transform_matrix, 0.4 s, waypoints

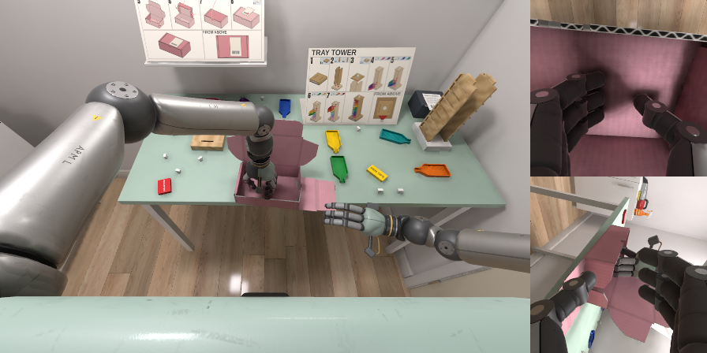R 398 -196 881, 26 95 -18, -21 23 95, 45, tips 0 -33 145, 23 29 147, 0 29 147, -23 29 146. L 539 15 820, 0 0 -100, 10 99 0, 30, tips 0 25 145, 23 -23 146, 0 -22 146, -23 -23 146. Base. Head 0 56. Camera 122 -2 1504, 56 0 -83, 0 -100 0
right matrix: -0.942 -0.214 0.257 0.398 0.206 0.234 0.950 -0.196 -0.264 0.948 -0.177 0.881; gripper: 0.045; thumb: 0.000 -0.033 0.145; index: 0.023 0.029 0.147; middle: 0.000 0.029 0.147; ring: -0.023 0.029 0.146
left matrix: -0.995 0.101 -0.002 0.539 0.101 0.995 0.003 0.015 0.002 0.003 -1.000 0.820; gripper: 0.030; thumb: 0.000 0.025 0.145; index: 0.023 -0.023 0.146; middle: 0.000 -0.022 0.146; ring: -0.023 -0.023 0.146
base: 0.000 0.000 0.000
head: 0.002 0.977

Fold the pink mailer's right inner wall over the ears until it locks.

right matrix: -0.961 0.017 0.276 0.388 0.276 0.093 0.957 -0.226 -0.009 0.996 -0.094 0.821; index: 0.023 0.031 0.147; middle: 0.000 0.031 0.147; ring: -0.023 0.030 0.146
left matrix: -0.994 0.107 -0.004 0.538 0.107 0.994 0.002 0.017 0.004 0.002 -1.000 0.811; thumb: 0.000 0.024 0.145; index: 0.023 -0.023 0.147; middle: 0.000 -0.024 0.147; ring: -0.023 -0.024 0.147
